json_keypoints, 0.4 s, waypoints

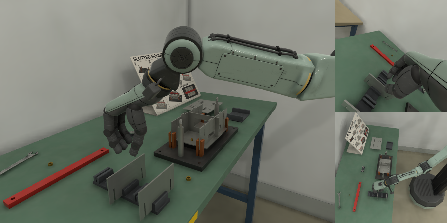R 798 276 127, 5 -1 -100, 100 -2 5, 18, tips 19 38 149, 27 75 150, 5 75 150, -16 75 145. Base. Camera 494 685 390, 41 -85 -33, -90 -43 -2
{"arm": {"points": [792.6, 277.6, 246.7, 779.5, 276.6, 125.9, 817.4, 275.9, 127.8], "thumb": [19.2, 37.6, 148.5], "index": [27.3, 74.6, 150.0], "middle": [5.4, 74.8, 150.0], "ring": [-16.4, 74.9, 145.2]}, "base": [0.0, 0.0, 0.000]}

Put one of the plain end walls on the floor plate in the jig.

{"arm": {"points": [793.0, 282.5, 232.9, 780.5, 283.0, 112.1, 818.6, 283.6, 114.1], "thumb": [19.4, 37.1, 148.5], "middle": [5.4, 74.3, 149.9]}}
